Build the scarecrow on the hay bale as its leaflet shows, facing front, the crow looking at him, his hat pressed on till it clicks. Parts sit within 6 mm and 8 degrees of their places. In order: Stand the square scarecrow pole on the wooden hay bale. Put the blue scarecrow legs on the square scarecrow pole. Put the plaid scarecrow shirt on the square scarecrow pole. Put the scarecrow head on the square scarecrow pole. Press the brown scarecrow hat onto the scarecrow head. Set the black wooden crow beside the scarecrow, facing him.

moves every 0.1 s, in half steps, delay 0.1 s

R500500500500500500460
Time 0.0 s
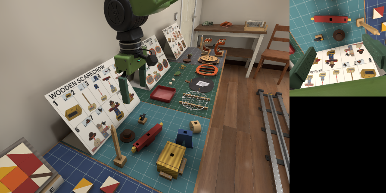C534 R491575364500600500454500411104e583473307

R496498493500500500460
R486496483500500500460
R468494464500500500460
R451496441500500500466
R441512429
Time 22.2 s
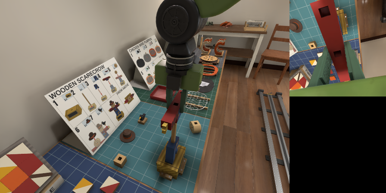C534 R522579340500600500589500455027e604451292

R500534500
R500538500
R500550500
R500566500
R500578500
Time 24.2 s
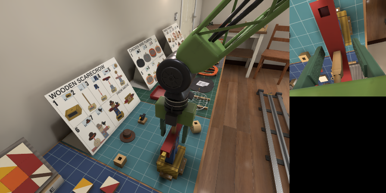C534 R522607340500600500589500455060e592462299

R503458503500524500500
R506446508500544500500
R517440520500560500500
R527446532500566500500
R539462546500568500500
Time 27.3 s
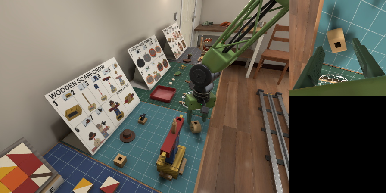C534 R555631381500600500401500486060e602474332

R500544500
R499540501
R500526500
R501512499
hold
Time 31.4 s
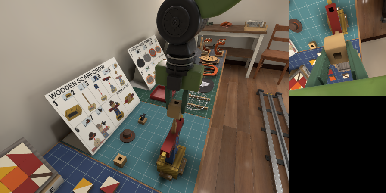C534 R522578340500600500589500455033e605451291

R499522501
R499530501
R500530500
R500532500
R500538500
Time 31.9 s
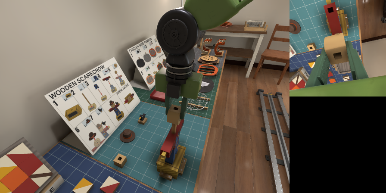C534 R522586340500600500589500455033e602453293

R500548500
R500552500
R499542499
R500526500
R500510500
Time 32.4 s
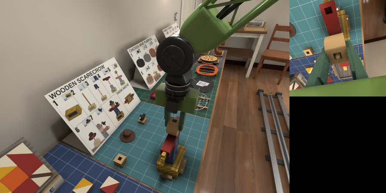C534 R522597340500600500589500455033e597457296

hold
hold
R501500499500500500523
hold
R500500500
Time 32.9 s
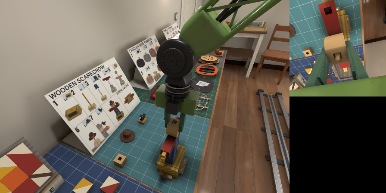C534 R522597340500600500589500455043e597457296

hold
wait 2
R500498500
R500488500
R500472500
R496446504
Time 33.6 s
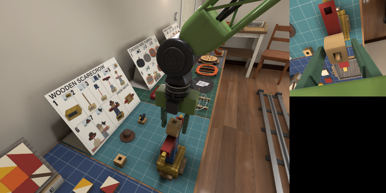C534 R522595340500600500589500455056e598456295

R487428510
R472436520
R458462532
R443504545
R433538552
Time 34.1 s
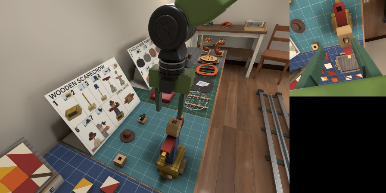C534 R516582344500600500589500455056e599455295

R430564552
R434574551
R437578548
R439584546
R440584545
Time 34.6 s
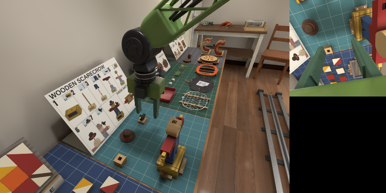C534 R497599359500600500589499455056e579477309

R441582546
R441584546
R443586545
R448582542
R454574536
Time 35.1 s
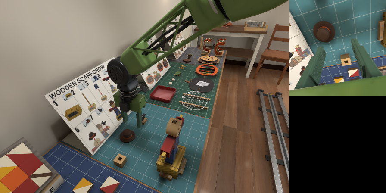C534 R482621371500600500589499455056e564501319

R468554525
R483534514
R494514506
R499506501
hold
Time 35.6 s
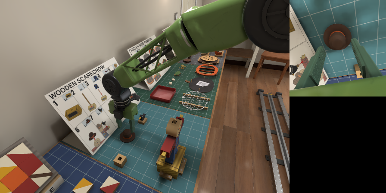C534 R476632375500600500589500455056e560510322

hold
R500510500
R500520500
R500536500
R500542500
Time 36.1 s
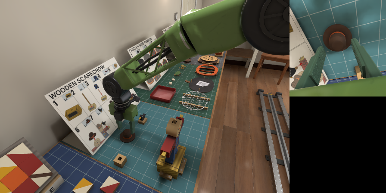C534 R476634375500600500589500455056e560511323

R499538501
R500526500
R500512500
hold
hold
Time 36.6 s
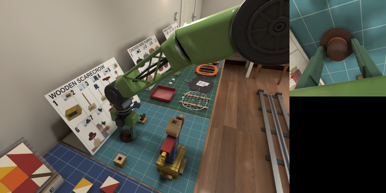C534 R476642375500600500589500455056e558515324

hold
R500500500500500500460
R500500500500500500460
R500500500500500500460
R500500500500500500460
R500500500500500500490
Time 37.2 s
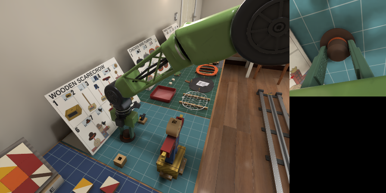C534 R476642375500600500589500455039e558515324

R500500500500500500490
R500492500500500500490
R500480500
R503458497
R510432493
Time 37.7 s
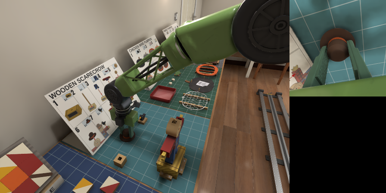C534 R476640375500600500589500455038e558514324

R520412486
R529404478
R541406470
R547408462
R553412459
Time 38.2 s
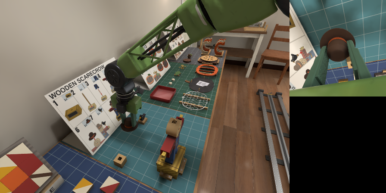C534 R483616370499600500589501455038e570492316

R557418455
R560420452
R563422449
R566428449
R567430448
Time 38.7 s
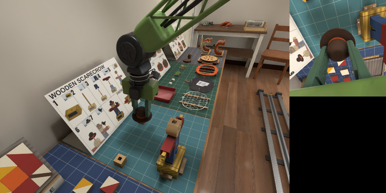C534 R499594358499600500589501455038e586469304

R568434447
R571438444
R567452448
R559472454
R540498467
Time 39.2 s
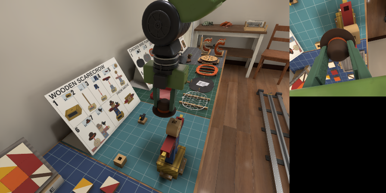C534 R517578344499600500589501455038e603452293

R522514483
R508518494
hold
R501502499
hold
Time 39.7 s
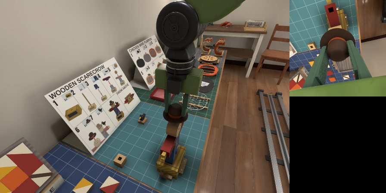C534 R522581340500600500589500455038e604451292

hold
R499510501
R499520501
R499524501
R500522500
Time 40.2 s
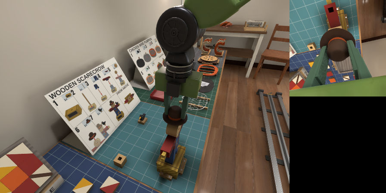C534 R522584340500600500589500455038e602453293

R501520499
R500520500
R500518500
R500516500
hold
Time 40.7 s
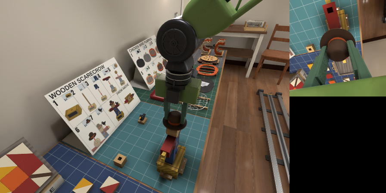C534 R522588340500600500589500455038e601454294

hold
R500508500
R500504500
R500502500
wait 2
R501502499500500500515
hold
R500502500
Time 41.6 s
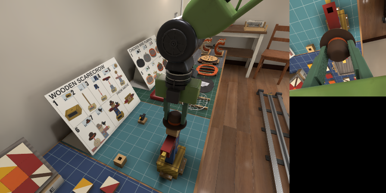C534 R522588340500600500589500455046e601454294

hold
R500492500
R500478500
R497460506
R492442517
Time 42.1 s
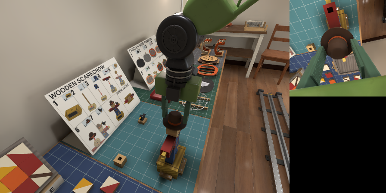C534 R521584341500600500589500455053e602453293

R482446538
R470472563
R460508581
R456534591
R458550593
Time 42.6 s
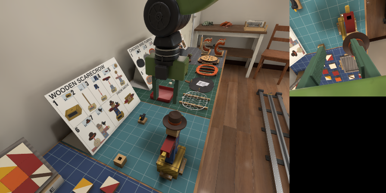C534 R513579358500600500589500455053e597459302

R458560590
R459566586
R460568581
R462574580
R465578577
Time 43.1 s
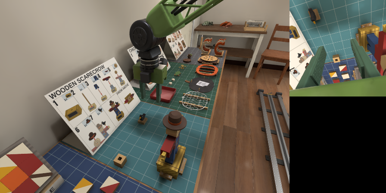C534 R503596380500600499589500455053e584479319

R466584573
R470590566
R473596557
R477602547
R482604536
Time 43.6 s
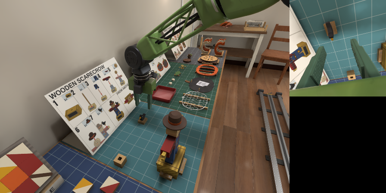C534 R495620397500600499589500455053e574502333

R490600521
R494582509
R497558503
R499530501
R500512500
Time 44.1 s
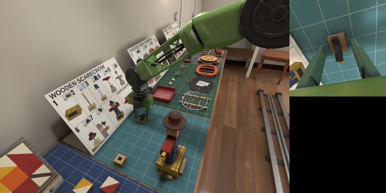C534 R493639400500600500589500455053e569513338

hold
hold
R500500500500500500460
R500500500500500500460
R500500500500500500460
R500500500500500500460
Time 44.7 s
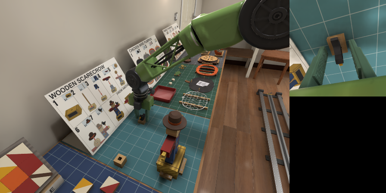C534 R493639400500600500589500455033e569514338

hold
hold
hold
hold
R500498500
R500488500
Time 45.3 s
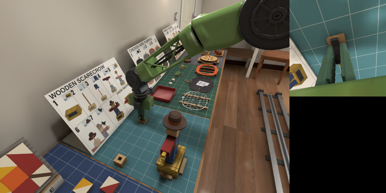C534 R493639400500600500589500455011e569514338

R503474500
R510450493
R518430484
R532418470
R546422458
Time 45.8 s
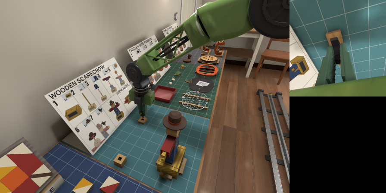C534 R496627397500600500589500455011e574502334

R557428450
R560432447
R563436444
R563438441
R564440440
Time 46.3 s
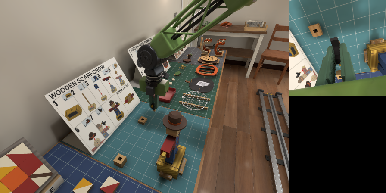C534 R510611385499600500589501455011e585483325

R563442438
R560446433
R555452426
R543466424
R528482427
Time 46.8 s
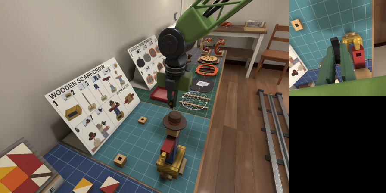C534 R526596368499600500589501455011e599463311

R510498446
R498506465
R495506485
hold
hold
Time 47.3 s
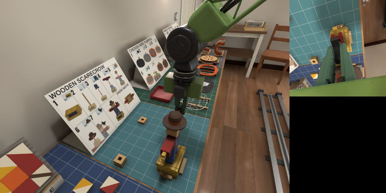C534 R529594355500600500589500455011e602457304

hold
R500506500
R500514500
R500516500
R500514500
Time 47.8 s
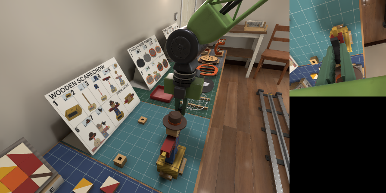C534 R529596355500600500589500455011e601458304

R500512500
R499514501
R499514501
R500514500
hold
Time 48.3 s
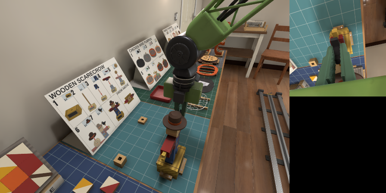C534 R529600355500600500589500455011e599460305

hold
hold
R500502500500500500531
hold
R500500500
